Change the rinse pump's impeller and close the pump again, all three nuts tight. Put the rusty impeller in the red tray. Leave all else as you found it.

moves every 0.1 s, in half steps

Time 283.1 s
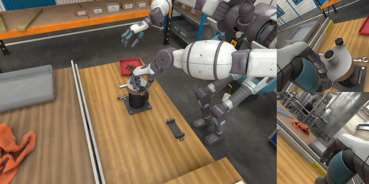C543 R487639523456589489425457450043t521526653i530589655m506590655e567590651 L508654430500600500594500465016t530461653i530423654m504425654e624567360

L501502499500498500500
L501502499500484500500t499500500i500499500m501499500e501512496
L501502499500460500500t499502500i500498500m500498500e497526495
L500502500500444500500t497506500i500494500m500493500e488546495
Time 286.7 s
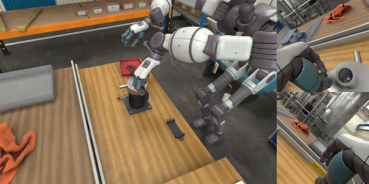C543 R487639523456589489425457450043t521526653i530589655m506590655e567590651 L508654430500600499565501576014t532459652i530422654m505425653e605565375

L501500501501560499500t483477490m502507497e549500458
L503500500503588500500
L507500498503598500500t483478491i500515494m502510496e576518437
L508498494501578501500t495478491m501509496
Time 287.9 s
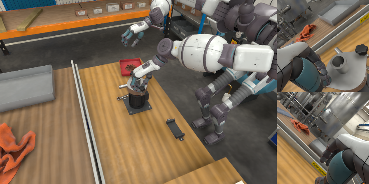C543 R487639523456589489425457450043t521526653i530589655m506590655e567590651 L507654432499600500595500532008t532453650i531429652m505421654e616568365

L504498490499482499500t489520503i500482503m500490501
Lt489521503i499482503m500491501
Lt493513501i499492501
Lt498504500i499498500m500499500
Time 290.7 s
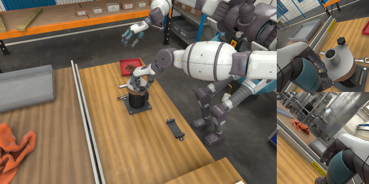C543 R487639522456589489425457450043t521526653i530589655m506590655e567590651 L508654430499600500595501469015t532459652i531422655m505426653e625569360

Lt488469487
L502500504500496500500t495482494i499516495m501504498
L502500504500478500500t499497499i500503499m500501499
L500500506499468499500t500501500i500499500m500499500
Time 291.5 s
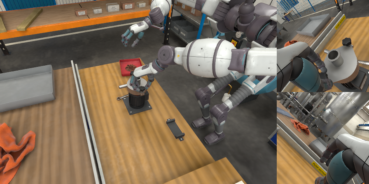C543 R487639522456589489425457450043t521526653i530589655m506590655e567590651 L508654430499600500599501485021t532462653i531420655m505423654e624567361

L500500503t495508500i499492500m501490500
L500500503t492512500i499491500m501485500
Lt491509501m501490501
Lt494504500m500496501
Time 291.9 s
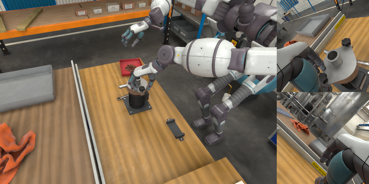C543 R487639523456589489425457450043t521526653i530589655m506590655e567590651 L508654431499600500599501485042t525472653i530411655m506410654e623567361

hold
Lt498500500m500501500
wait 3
Rt502501500i500502500
Rt526513500i501515501m499509502
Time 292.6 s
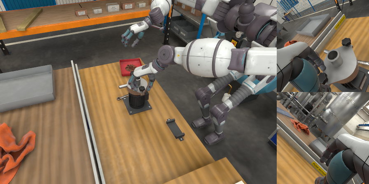C543 R487639523456589489425457450043t521526653i530590655m506590655e567590651 L508654430499600500599501485043t522474653i530410655m506410654e623567361

Rt555537488i503552492m499534504
Rt563561468i506573476m500572492
Rt538575449i506560472m501585471
Rt495571447i505538473m501555475
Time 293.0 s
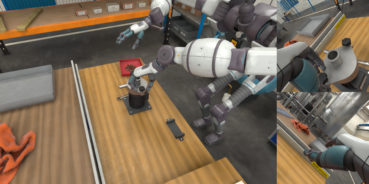C543 R487639523456589489425457450055t591584625i535660636m506659650e567590651 L508654430499600500599501485043t522474653i530410655m506410654e623567361

Rt483545465i502517484m501523484
Rt489517486i500504497m500509492
Rt496497504i494481517m499490507
Rt496478516i488443535m499433523
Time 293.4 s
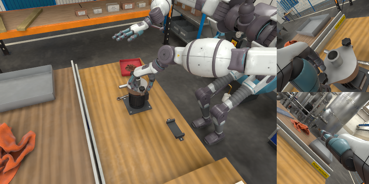C543 R487639523456589489425457450031t576625593i536670627m506683633e567590651 L508654430499600500599501485043t522474653i530410655m506410654e623567361

Rt484461517i490407531m501383496
Rt469449507i495409513m503391455
Rt463451494i499444500m502439445
Rt473465493
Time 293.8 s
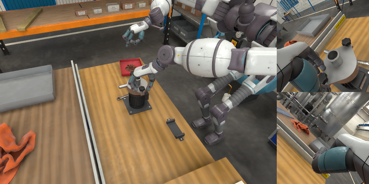C543 R487639523456589489425457450000t553583608i525576658m507561617e567590651 L508654430499600500599501485043t522474653i530410655m506410654e623567361

Rt484482494i500494499m501497490
Rt493497495i500497499m501499493
R497504495500498500500t498498498i500497499m500500494 L500492500
R490518478500492497500t498498498i501495498 L501470499
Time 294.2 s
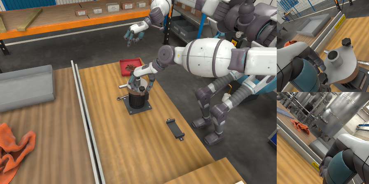C543 R487640522456589489425457450000t532557601i525565655m509554595e567590650 L508654430499600500599501485043t522474653i530410655m506410654e624567361

R482536457501484496500 L502452486499498501500
R474552436501476493500i501495499 L509454454496494504500e542478484
R468560422500472492500i500499500 L516466420495490509500e561490471
R464562417500472492500e440492435 L521478395495488512500e577528453
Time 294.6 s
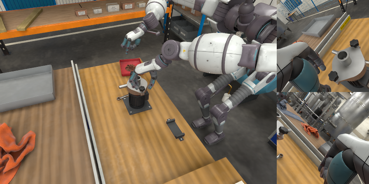C543 R482649510462591483431461439000t530555600i526560654m508554593e558590642 L510645422496600497599504489043t522474653i530410655m506410654e631564358

R467564417501472490500 L524484384494486513500e584546449
R466562415501470490500 L525486380492486515500e585538456
R466564418498470490500 L523486381492486515500e580520467
R465564420498472490500i500499500 L522484383492486515500
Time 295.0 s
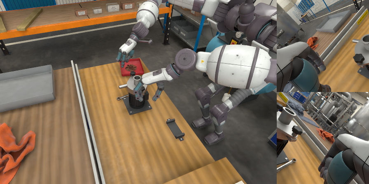C543 R475662492473594477443465425000t530555600i526560654m508554593e545587626 L515641397486599492599514498043t522474653i530410655m506410654e649571349

R468562422500472492500 L522486388494486513500
R471552431501476493500 L520490403493488510500e560522481
R476544440500480494500 L517492416495488509500e549512488
R479542446500482494500 L516490420493490510500e543510491
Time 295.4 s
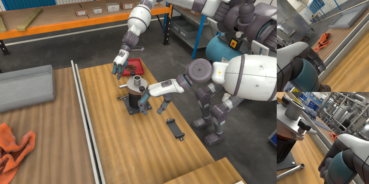C543 R470674477483595473455468416000t530554600i526560654m508554593e535578603 L518639376479597486597522507043t522474653i530410655m506410654e662575345

R483546450500484494500 L519488407492488512500
R490546448500488497500 L521484393492486515500
R505554453501494499500 L525488383492486515500e558528490
R509554460 L522486383492486515500e555520493
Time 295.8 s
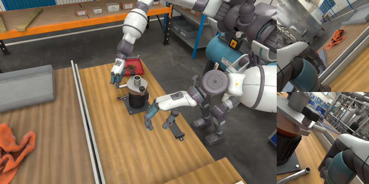C543 R468683467488595471462469413000t530554600i526560654m508554593e529574582 L522636357473594480594530513043t522474653i530410655m506410654e674580342

R510546468 L521484387492486515500e548520495
R509538475 L521486395492486512500e541518496
R506520484 L518490417493490510500
L511494443496494507500
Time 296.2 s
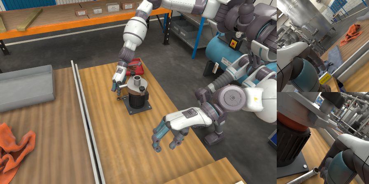C543 R470692461488595472462470413000t530554600i526560654m508554593e527586582 L527633332466590472589540521043t521474653i530410655m506410654e683584341

L504494471497496503500
hold
L499500501
hold
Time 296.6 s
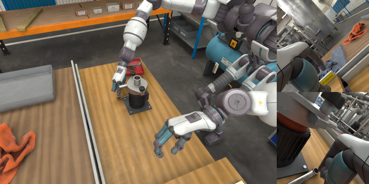C543 R470692461488595472462469413000t530554600i526560654m508554593e527586582 L527633328465589470588542522043t521474653i530410655m506410654e683585341

hold
hold
R501500499
hold
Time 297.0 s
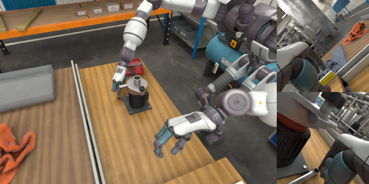C543 R470692460488595472462469413000t530554600i526560654m508554593e527586582 L527633328465589470588542522043t521474653i530410655m506410654e683585341

hold
R501500499
hold
hold
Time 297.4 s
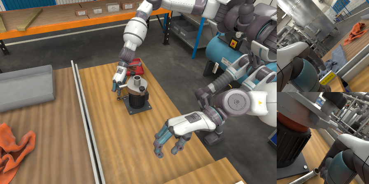C543 R470692460488595472462469413000t530554600i526560654m508554593e527587583 L527633328465589470588542522043t521474653i530410655m506410654e683585341

R500506494503500497500
R498516485510500495500
R493520481511500497500
R494518486507500498500
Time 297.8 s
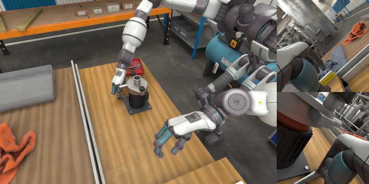C543 R470695457490597477462475411000t530554600i526560654m508554593e526580572 L527633328465589470588542522043t521474653i530410655m506410654e683585341

R498518496504500498500
R499516501
R499516501
R499516501
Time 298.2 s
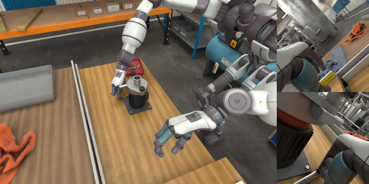C543 R469696457491597477462475411000t530554600i526560654m508554593e526580568 L527632328465589470588542522043t521474653i530410655m506410654e683585341

Ri500499500
hold
R500516503
R495516512503500500500
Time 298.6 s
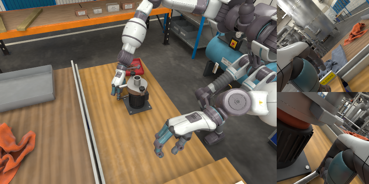C543 R469696457491597477462475411000t530554600i526560654m508554593e526580568 L527632328465589470588542522043t521474653i530410655m506410654e683585341

R487514526
R479514541506498500500e502480489 L499502499
R478510545e501486499
R478510545505498497500e501498511
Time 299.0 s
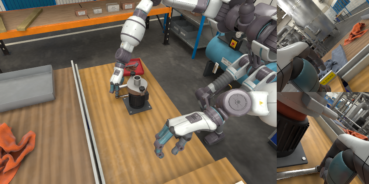C543 R466696464491597478463477410000t530554600i526561654m508554593e527576568 L528632328465589470588542522043t521474653i530410655m506410654e684584341

R477510544e503502521
R478508545504498498500e501504520
R477508544506498500500i500498499e501506523
R478506542e501508525
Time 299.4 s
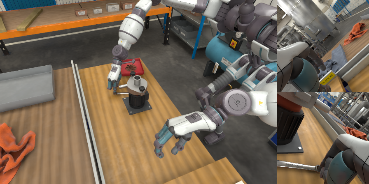C543 R462696472492598481464479409000t529554600i526560654m508554593e527577573 L527633328465589470588542522043t521474653i530410655m506410654e684585341

R478506542504498498500e503504521
R478504542i500501500e503504521
R479504541504498498500e502504518
R481494536e504498520
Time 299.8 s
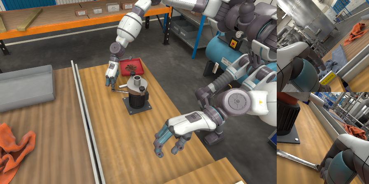C543 R458696481494598483465482408000t529554600i526559653m508554593e528578577 L527633328465589470588542522043t521474653i530410655m506410654e683584341

R489482528e505492521
R504470514507492498500i500502501e506478511
R529470504515484495500e505468497
R541464496521480495500i500501500e507460490
